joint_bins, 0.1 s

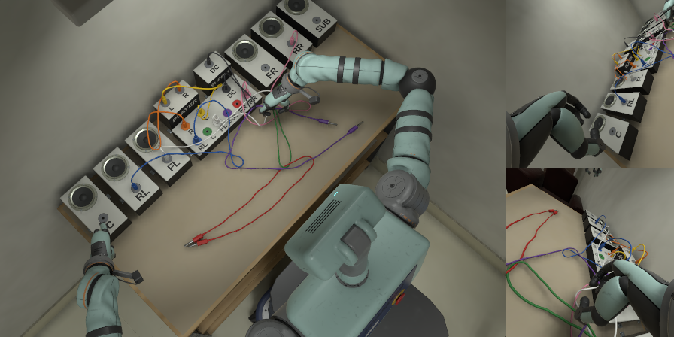R joints 67 82 -59 97 132 -59 -17, 533 -274 91, -11 9 -99, 56 83 1, 12, tips 14 22 91, 14 57 91, 5 37 62. L joints 97 102 -82 113 111 -37 13, 556 314 232, 23 -12 -97, -84 47 -26, 12, tips 14 -22 90, 14 -57 91, 6 -37 62. Torso joints 160. Base. Camera 135 244 1421, 23 -25 -94, -73 -68 0

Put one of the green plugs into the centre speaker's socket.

127 128 128 125 133 124 126 39 128 128 128 128 128 128 128 128 128 128 128 128 128 128 128 128 39 128 128 128 128 128 128 128 128 128 128 128 128 128
